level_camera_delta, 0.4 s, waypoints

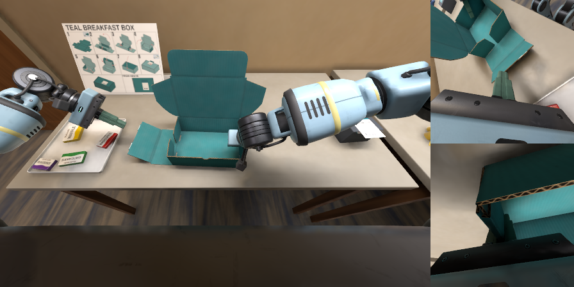R 98 445 313, 3 89 46, -100 1 4, 9. L -327 371 343, 72 70 -2, -62 62 -49, 0. Base. Head 0 55. Camera 481, 0 82 57, 100 0 0

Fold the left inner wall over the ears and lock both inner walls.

R500502500499500500491 L479547502517521490500
